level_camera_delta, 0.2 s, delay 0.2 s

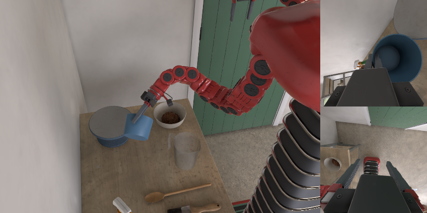R 406 735 1419, 0 100 0, 98 0 21, 80. L -114 940 887, -58 47 -66, 10 85 51, 6. Camera 2047, 0 69 72, 100 0 0

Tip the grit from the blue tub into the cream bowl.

R500500500500500500500 L459514428533486500494
